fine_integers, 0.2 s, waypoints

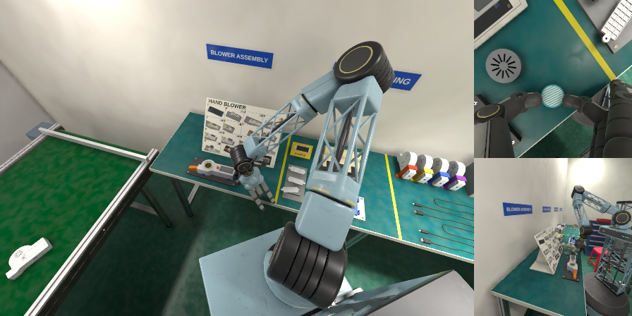R 471 -78 827, 0 -27 -96, -98 -19 5, 34, tips 0 -31 158, 30 110 169, 0 26 160, -30 105 172. Camera 11 178 1714, 59 -21 -78, -33 -94 0
47121,-7828,82721,22628,-18525,2567,3370,0,-3062,15798,3034,10951,16906,0,2638,16041,-3034,10517,17203

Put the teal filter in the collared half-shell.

47116,-7836,82673,22624,-18519,2557,1920,0,-2275,15491,3034,10507,17096,0,1332,15435,-3034,10846,16925
